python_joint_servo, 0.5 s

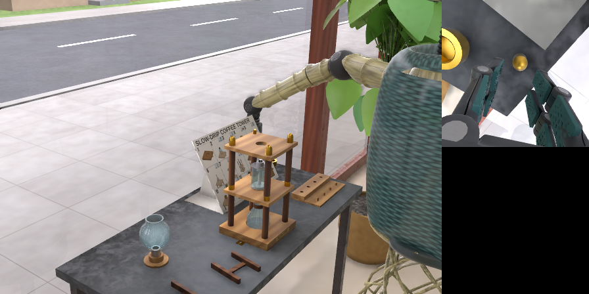R joints 92 42 42 50 -55 -58 -109, 886 -603 59, -1 0 -100, 96 27 -1, 42. Torso joints 716. Base. Camera -118 1305 919, 49 -79 -36, -85 -53 1
arm.servo_j([1.608, 0.732, 0.736, 0.878, -0.964, -1.008, -1.894])
arm.gripper.move(0.042)
torso.move(0.716)
base.move(0.000, 0.000, 0.000)

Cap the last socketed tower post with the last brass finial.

arm.servo_j([1.560, 0.710, 0.742, 0.839, -0.944, -0.985, -1.910])
